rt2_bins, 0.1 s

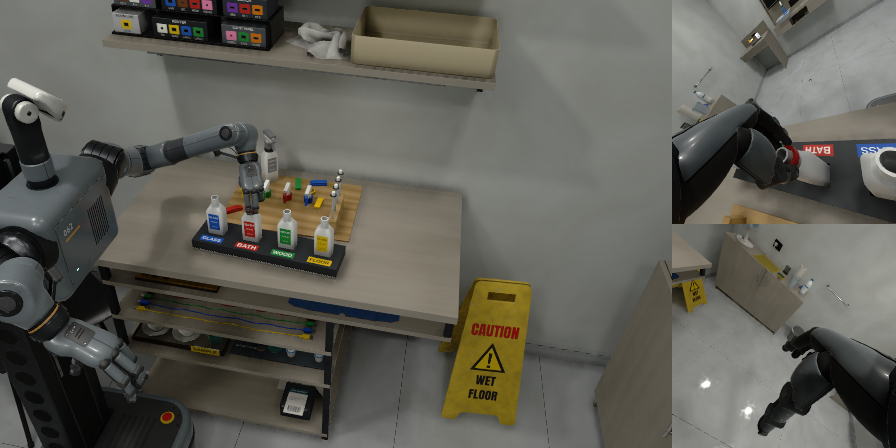R 391 -409 1210, 0 0 -100, 100 0 0, 96, tips 17 -13 122, 29 106 123, 6 107 125, -18 107 121. L 396 421 988, 2 -1 -100, -47 88 -2, 29, tips 16 -21 124, 25 -66 125, 6 -66 125, -14 -43 56. Base. Camera 858 -987 2051, -11 79 -61, 99 16 4

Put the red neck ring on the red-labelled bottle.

0 128 128 128 128 128 128 0 128 128 128 128 128 128 128 128 128 128 128 128 128 128 126 128 128 128 218 128 128 128 128 128 128 128 128 128 128 128 128 128 128 128
